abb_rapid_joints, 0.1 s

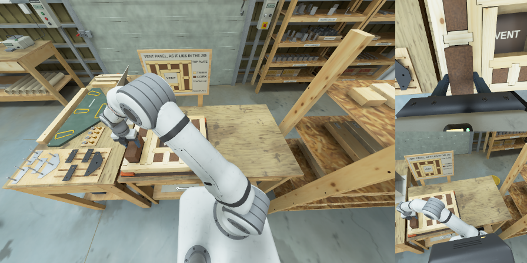R joints -55 43 89 0 49 55, 403 495 152, 0 0 -100, 0 -100 0, 56. Torso joints 605. Base. Head -2 52. Camera -1 147 779, 62 -2 -79, -4 -100 0
MoveAbsJ [-55.3,42.9,88.5,-0.2,48.6,55.4], vmax, fine, tool0;
g_MoveTo 55.8;
Set_torso [605.1];
Set_base [0.0,0.0,0.0];
Set_head [-2.1,52.0];

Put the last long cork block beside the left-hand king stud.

MoveAbsJ [-55.3,43.7,88.7,-0.2,47.7,55.5], vmax, fine, tool0;
g_MoveTo 44.5;
Set_head [-2.1,51.8];
